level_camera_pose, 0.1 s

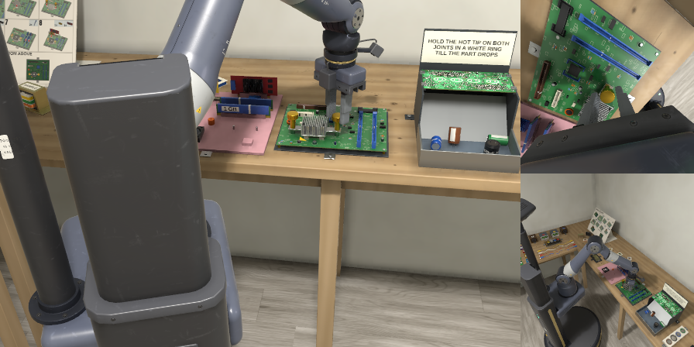R 151 603 1133, 0 100 -1, 60 -1 -80, 32. Base. Camera 1469, -2 55 83, 100 3 0
R538651533500600499560499420032 B500500500

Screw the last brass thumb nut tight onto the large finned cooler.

R538651533500600499552499415032
